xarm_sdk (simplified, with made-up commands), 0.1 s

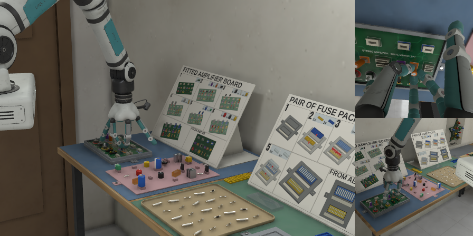R 447 398 40, 0 0 -100, -46 -89 0, 6, tips 0 -11 146, 97 -32 142, 7 9 146, -7 9 146, -94 -30 144. Base. Camera 214 -1444 650, 21 94 -27, 98 -22 0
arm.set_servo_cartesian([446.8, 398.0, 40.1, 180.0, -0.2, -27.3])
arm.set_gripper_position(32)
arm.move_thumb(0.0, -10.9, 146.0)
arm.move_index(96.7, -31.7, 142.0)
arm.move_middle(6.7, 8.9, 146.4)
arm.move_ring(-6.5, 8.6, 146.4)
arm.move_little(-93.5, -30.5, 143.7)
base.move(0.0, 0.0, 0.0)

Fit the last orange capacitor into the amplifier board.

arm.set_servo_cartesian([446.3, 398.0, 34.1, 180.0, -0.2, -27.3])
arm.set_gripper_position(21)
arm.move_thumb(0.0, 9.6, 131.8)
arm.move_index(99.4, -32.5, 140.1)
arm.move_middle(-5.8, -7.7, 132.9)
arm.move_ring(6.0, -8.1, 132.9)
arm.move_little(-93.4, -30.5, 143.7)
base.move(-0.1, 0.1, 0.0)
